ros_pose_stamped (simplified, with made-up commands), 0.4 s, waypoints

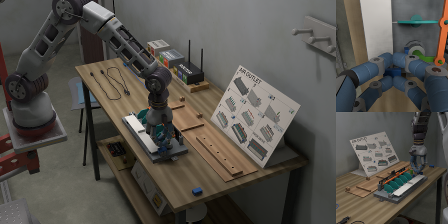R 693 -408 71, -1 0 -100, 100 -1 -1, 0, tips 18 -5 147, 18 7 147, -18 7 147, -18 -5 147. Base. Camera 175 -1574 980, 37 77 -52, 90 -44 -1
pose: {position: {x: 0.6933, y: -0.4076, z: 0.0714}, orientation: {x: -0.711, y: -0.703, z: 0.001, w: 0.002}}
gripper: {position: 0.0000}
thumb: {thumb_x: 0.0181, thumb_y: -0.0051, thumb_z: 0.1469}
index: {index_x: 0.0184, index_y: 0.0071, index_z: 0.1469}
middle: {middle_x: -0.0184, middle_y: 0.0073, middle_z: 0.1468}
ring: {ring_x: -0.0184, ring_y: -0.0050, ring_z: 0.1468}
base: {forward: 0.0000, left: 0.0000, turn_left: 0.000}

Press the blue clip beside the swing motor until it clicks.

pose: {position: {x: 0.6934, y: -0.4077, z: 0.0638}, orientation: {x: -0.711, y: -0.703, z: 0.001, w: 0.002}}
thumb: {thumb_x: 0.0181, thumb_y: -0.0021, thumb_z: 0.1450}
index: {index_x: 0.0184, index_y: 0.0016, index_z: 0.1447}
middle: {middle_x: -0.0184, middle_y: 0.0018, middle_z: 0.1444}
ring: {ring_x: -0.0184, ring_y: -0.0005, ring_z: 0.1443}
base: {forward: 0.0000, left: -0.0001, turn_left: 0.000}
